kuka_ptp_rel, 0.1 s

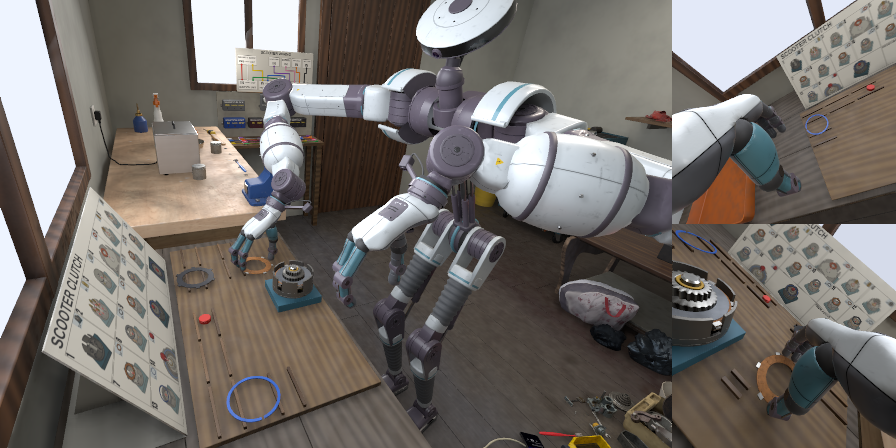R joints 109 57 -121 125 -160 53 -93, 609 -183 40, 8 -1 -100, 97 22 8, 86, tips 22 5 153, 30 111 155, 5 111 154. L joints 93 80 -66 130 61 -72 53, 600 343 284, 0 0 -100, -100 0 0, 86, tips 21 -5 153, 30 -111 154, 5 -111 154. Torso joints 484. Base. Camera 953 734 647, -51 -74 -44, -84 53 8

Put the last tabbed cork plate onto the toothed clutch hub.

R: PTP_REL {A1 -0.27, A2 -0.20, A3 0.05, A4 -0.33, A5 -0.18, A6 -0.12, A7 0.11}
R: GRIP(86.0)
L: GRIP(86.4)
